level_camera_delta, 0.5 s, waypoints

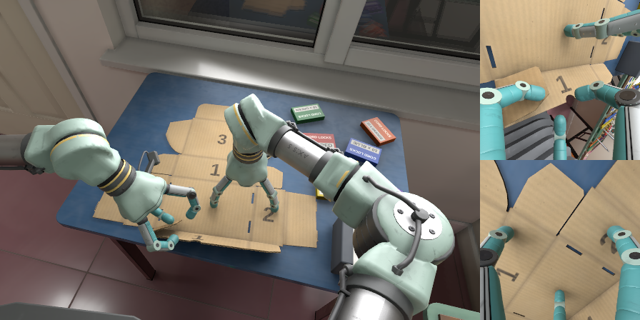R 27 605 348, 0 100 0, -6 1 -100, 142, tips 0 -78 146, 69 40 146, -69 39 146. L -105 549 232, 54 82 -17, 77 -41 49, 46, tips 0 31 133, 27 -15 132, -27 -16 133. Base. Camera 620, 2 81 58, 100 -2 0

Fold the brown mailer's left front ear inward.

R501512497500499499497t500501501i499499501m503500501 L504519483511508499499t500501501i498500500m500500500 B500500500
